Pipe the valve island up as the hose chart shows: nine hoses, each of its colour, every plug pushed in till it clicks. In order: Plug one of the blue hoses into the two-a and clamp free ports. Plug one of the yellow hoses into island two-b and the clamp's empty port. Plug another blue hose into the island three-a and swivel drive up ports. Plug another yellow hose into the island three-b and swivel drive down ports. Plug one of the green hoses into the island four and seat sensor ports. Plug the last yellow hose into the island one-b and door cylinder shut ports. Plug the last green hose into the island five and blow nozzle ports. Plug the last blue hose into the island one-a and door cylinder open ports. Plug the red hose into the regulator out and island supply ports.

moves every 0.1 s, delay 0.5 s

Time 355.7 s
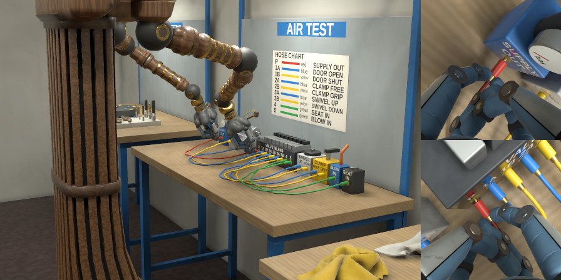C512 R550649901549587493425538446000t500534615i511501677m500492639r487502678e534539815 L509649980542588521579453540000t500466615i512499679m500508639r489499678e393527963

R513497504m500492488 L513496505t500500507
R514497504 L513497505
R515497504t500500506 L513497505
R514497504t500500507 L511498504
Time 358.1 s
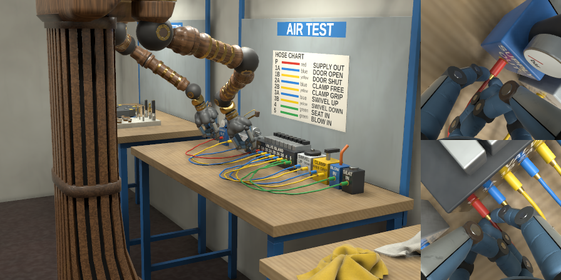C512 R551649900549587494425539447000t500534615i510502678m500493640r487502679e534538814 L510648980542588522579453540000t500466614i513497679m500507639r489497678e393527963

Li503502500r497502500
Li503501500r497502500
Lt500500504i503501500r497501500
Lt500500505i503501500m500504494r497500500
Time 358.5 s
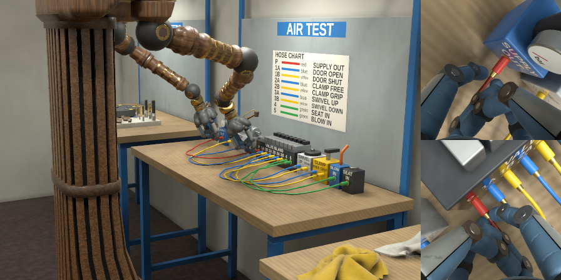C512 R550649900549587493425539446000t500534615i510499678m500492639r487498679e534538814 L508649980542588521579453540000t500465615i516497679m500507640r486497678e393527963

Lt500500506i503501500r497500500
Lt500500507i503500500r497500500
Li503500500r497500500
Rt500499505i503500500r497500500 Li503500500r497500500
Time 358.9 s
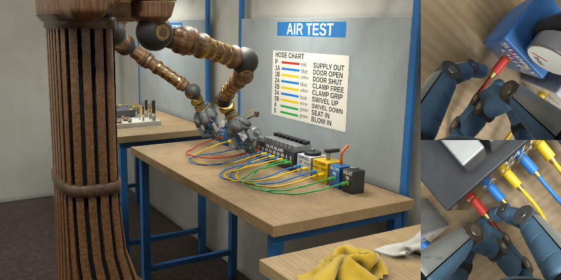C512 R550649900549587493425539446000t500535615i510499678m500493640r486498679e534538814 L509649980542588521579453540000t500466614i519499679m500507639r482500678e393527963

Rt500499506 Lt500502503i503500500m500504494r497500500
Ri503500500r497500500 Li503500500r497500500
Rt500499503i503500500r497500500 Li503500500r497500500
Ri503500500r497501500 Li503500500r497500500
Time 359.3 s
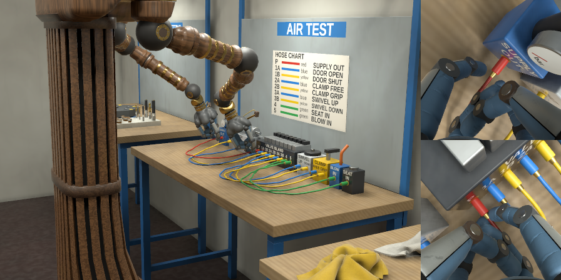C512 R550649900549587493425539446000t500535615i510499678m500493640r486498679e534538814 L509649980542588521579453540000t500465615i523500679m500507640r479500678e393527963

Ri503500500r497501500 Li503500500r497500500
Ri503500500r497501500 Lt500500505i503500500r497500500
Rt500499504i503501500r497501500 Lt500500506i503500500m500504494r497500500
Rt500500505i503501500r497501500 Lt500500507i503500500r497500500
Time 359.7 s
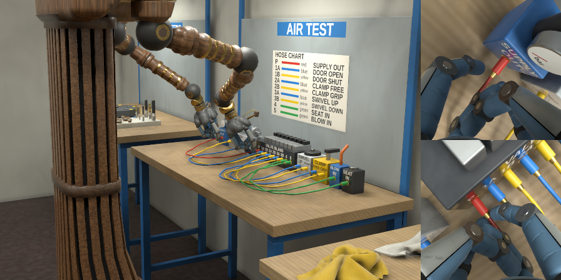C512 R550649901549587493425539446000t500535615i513499677m500493640r484498679e534538814 L509649980542588521579453540000t500466614i526500679m500507639r476500678e393527963

Rt500500506i503500500m500496494r497500500 Lt500500507i503500499r497500499
Rt500500507i503500500r497500500 Li503500500r497500500
Ri503500500r497500500 Lt500502503i503500499m500504494r497500499
Ri503500500r497500500 Li503500499r496500499
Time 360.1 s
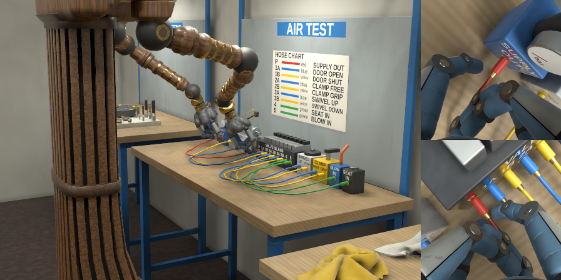C512 R550649900549587493425539446000t500534614i516499677m500493639r480499678e534538814 L509649980542588521579453540000t500466615i529500679m500507639r472500678e393527963

Rt500499506i507500500m500492489r493500500 Lt500501505i509500500m500508490r490500501
R498496499t500499505i507500500r493500500 L498495498t500500506i510500501m500508490r488500502
R496491499i507500499r493500499e498495505 L497491497t500500507i511500501m500508489r488500502
R492484499i508500499m500492489r493500499e500490504 L494484496i511500501r488500502
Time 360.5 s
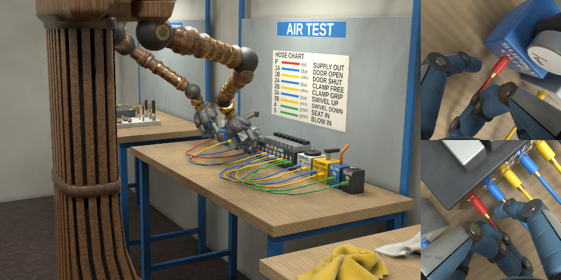C512 R550649900549587493425539446000t500535615i519500677m500493640r477500678e534538814 L509649980542588521579453540000t500465615i533500678m500506640r469500677e393527963

R488478498t500500506i509500500r492500499e502489501 L491479494i511500501r488500501
R482475493501501502500t500500507i511500502r490500501e507486495 L484475492499500501500i512500501r488500501
R476473488502501504500i512500502r489500501 L477473488498500503500i512500500r488500500
R472473481503501505500i512500502r488500502 L470473486498500504500t500501505i511500499r489500499
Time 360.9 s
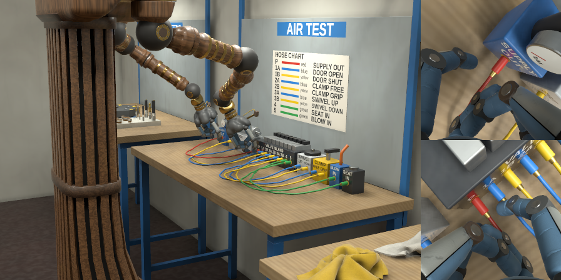C512 R549648901549587493425539446000t500535615i526500677m500493639r471500678e534538814 L508648980542588521579453540000t500466615i541500678m500508639r459500678e393526963

R471475476504501506500i512500501r488500501 L467475485498500504500i508500500r492500500
R474476474504501507500t500499505i512500501r488500501 L466476488497500504500i505500500
R478476475504501507500i512500501r488500501e517489477 L468476491497500505500t500500506r498500500
R483477476504501507500i512500500r488500500e517488475 L472476494497500506500
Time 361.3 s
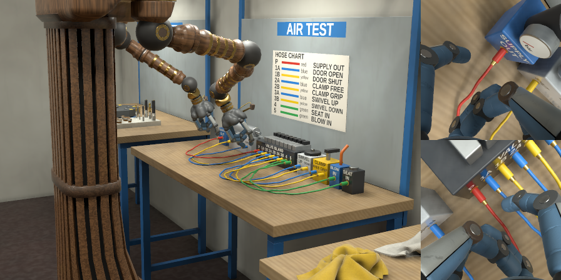C512 R543639899548588495424538447000t500535615i536500677m500492639r461500678e537532813 L503639978541589521579454541000t500465615i555500679m500507640r445500679e388520963

R485477477504501508500i512500500r490500500 L474476495497500506500t500500507
R486477476504501508500t500500507 L475476497497500505500
R487477476504501507500 L475476497497500505500
R488479478504501506500 L478478497497500505500
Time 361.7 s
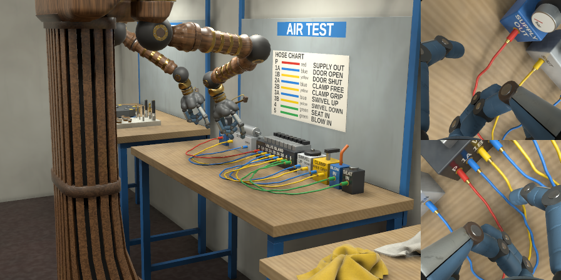C512 R531628890540592501420535450000t500535615i551500679m500493639r447500679e545526804 L488628973536592518581460542000t500466615i564500679m500508639r436500679e378506962

R489482482503500506500 L481481497497500504500e491484494
R492488487502500504500 L487487498498500503500e490498497
R495492492501501503500 L491492498e493506499
R498496496 Le497505500
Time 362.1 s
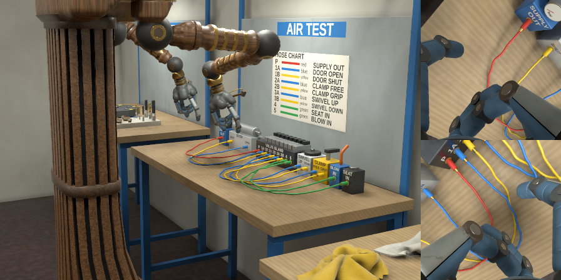C512 R524618880530595507417530454000t500535615i563500679m500492639r436500679e553521791 L477618971529595515584468543000t500465615i565500679m500508638r435500679e372491960

hold
hold
R500499498
hold
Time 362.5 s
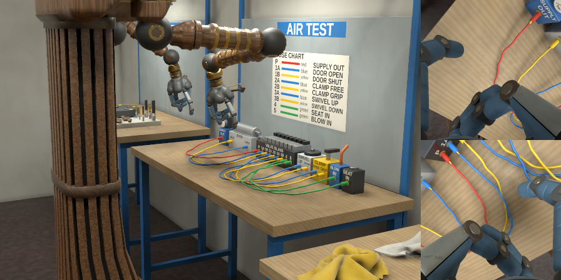C512 R519611874524596512415527456000t500535614i564500679m500492638r435500679e557519781 L469611971524596512586473544000t500465614i565500679m500508638r435500679e367483957

hold
Lm500507490
L499499499
hold
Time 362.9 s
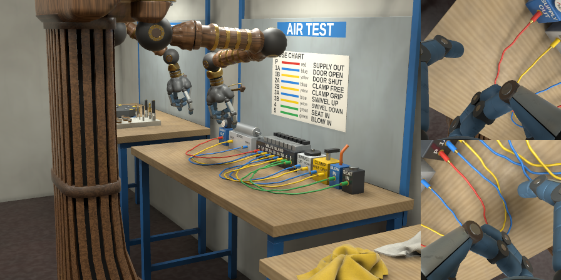C512 R519611873523597511414526456000t500535615i564500679m500492638r435500679e557519779 L469611971523596512586474544000t500465614i565500679m500508638r435500679e366484956

hold
hold
hold
hold
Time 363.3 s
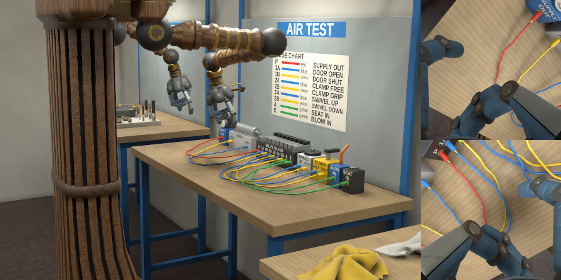C512 R519611873523597511414526456000t500535614i564500679m500492637r435500679e557519779 L469611971523596512586474544000t500465615i565500679m500508638r435500679e366484956

hold
hold
hold
Rm500493490
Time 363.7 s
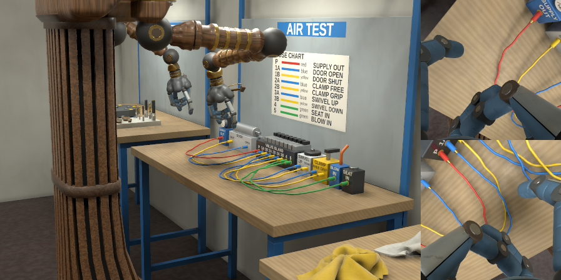C512 R519611873523597511414526456000t500535615i564500679m500492638r435500679e557519779 L469611971523596512586474544000t500465614i565500679m500508637r435500679e366484956

hold
hold
hold
hold
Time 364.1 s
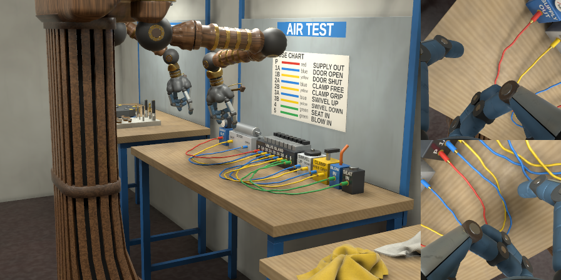C512 R519611873523597511414526456000t500535614i564500679m500492637r435500679e557519779 L469611971523596512586474544000t500465615i565500679m500508638r435500679e366484956

done
